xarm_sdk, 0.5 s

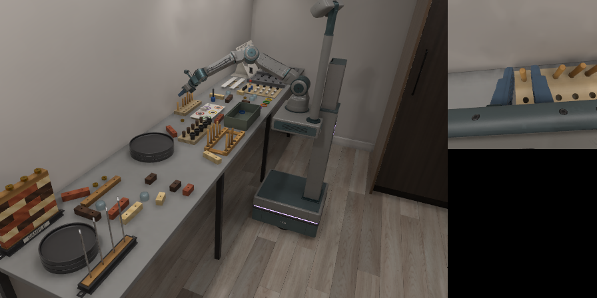R 826 225 151, 71 0 -71, -1 -100 0, 22. Base. Camera -290 2146 980, 33 -80 -50, -92 -39 3
arm.set_servo_cartesian([826.5, 224.8, 151.3, -179.8, -44.9, -0.6])
arm.set_gripper_position(170)
base.move(0.0, 0.0, 0.0)

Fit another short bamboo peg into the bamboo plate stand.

arm.set_servo_cartesian([853.7, 226.6, 84.7, -179.8, -44.9, -0.7])
